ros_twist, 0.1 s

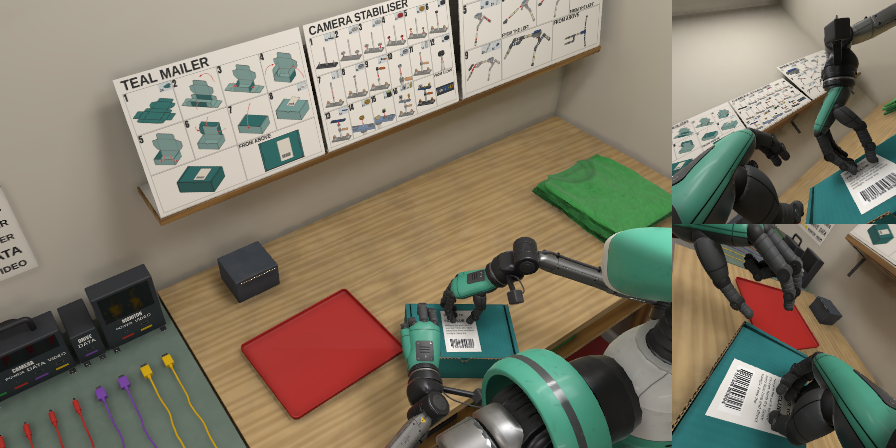R 441 38 929, -3 4 -100, 55 84 2, 20, tips 16 29 124, 21 65 125, 4 63 125, -13 65 122, -27 68 109. L 405 159 988, 73 -31 -61, -56 24 -79, 53, tips 15 -13 124, 23 -81 125, 6 -81 125, -10 -40 66, -21 -39 60. Base. Camera -298 624 2019, 70 -27 -66, -38 -93 -2

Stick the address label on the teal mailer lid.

right_twist: {linear: {x: 0.049, y: -0.038, z: -0.003}, angular: {x: 0.00, y: 0.00, z: 0.00}}
right_gripper: {position: 0.024}
right_thumb: {thumb_x: 0.000, thumb_y: 0.000, thumb_z: 0.000}
right_index: {index_x: 0.000, index_y: 0.000, index_z: 0.000}
right_middle: {middle_x: 0.000, middle_y: 0.000, middle_z: 0.000}
right_ring: {ring_x: 0.000, ring_y: 0.000, ring_z: 0.000}
right_little: {little_x: 0.000, little_y: 0.000, little_z: 0.000}
left_twist: {linear: {x: 0.081, y: 0.152, z: 0.028}, angular: {x: 0.14, y: 0.26, z: -0.02}}
left_gripper: {position: 0.053}
left_thumb: {thumb_x: 0.000, thumb_y: 0.000, thumb_z: 0.000}
left_index: {index_x: 0.000, index_y: 0.000, index_z: 0.000}
left_middle: {middle_x: 0.000, middle_y: 0.000, middle_z: 0.000}
left_ring: {ring_x: 0.000, ring_y: 0.000, ring_z: 0.000}
left_little: {little_x: 0.000, little_y: 0.000, little_z: 0.000}
cmd_vel: {linear: {x: 0.000, y: 0.000}, angular: {z: 0.00}}
